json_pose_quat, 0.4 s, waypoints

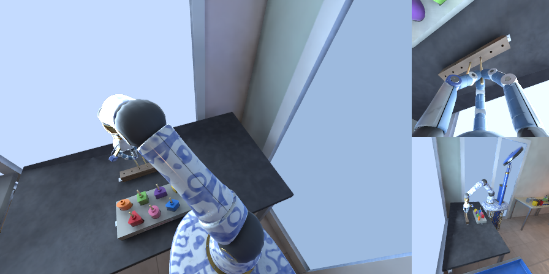R 564 207 149, 0 0 -100, 91 42 0, 1, tips 0 -5 146, 8 4 146, -9 5 146. Base. Camera 10 116 802, 59 -30 -75, -45 -89 0
{"arm": {"position": [0.564, 0.207, 0.149], "rotation": [0.000, -0.539, -0.843, -0.001], "gripper": 0.001, "thumb": [0.000, -0.005, 0.146], "index": [0.008, 0.004, 0.146], "middle": [-0.009, 0.005, 0.146]}, "base": [0.000, 0.000, 0.000]}

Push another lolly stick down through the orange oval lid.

{"arm": {"position": [0.515, 0.235, 0.200], "rotation": [0.000, -0.540, -0.841, -0.001], "gripper": 0.000, "thumb": [0.000, 0.000, 0.143], "index": [0.000, -0.001, 0.142], "middle": [-0.001, 0.000, 0.141]}}
